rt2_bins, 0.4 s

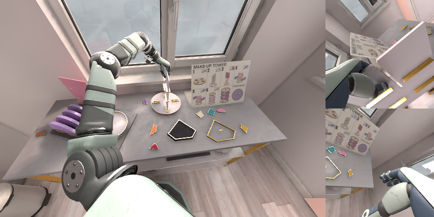R 464 -248 388, 0 0 -100, 100 0 0, 81, tips 13 -10 103, 18 89 104, 3 90 105, -11 90 102. L 603 358 237, -9 -12 -99, -70 71 -2, 1, tips 13 -38 103, 19 -51 105, 3 -53 106, -10 -54 102. Base. Head 34 50. Camera 118 44 622, 53 36 -77, 56 -83 0

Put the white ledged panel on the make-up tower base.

0 128 128 128 128 128 128 0 128 128 128 128 128 128 128 128 128 128 128 128 128 128 118 128 128 128 255 128 128 128 128 128 128 128 128 128 128 128 128 128 128 128 128 128
